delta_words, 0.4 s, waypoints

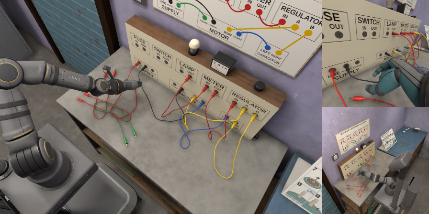R -128 840 628, 6 76 65, 100 -1 -9, 16, tips 13 20 104, 13 59 105, 5 36 62. Base. Camera 1739, 0 86 51, 100 0 0

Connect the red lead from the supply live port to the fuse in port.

R left 4 down 65 away 11 tipaway 1 ccw 15 open 1t500500500i500500501m500500500 B500500500
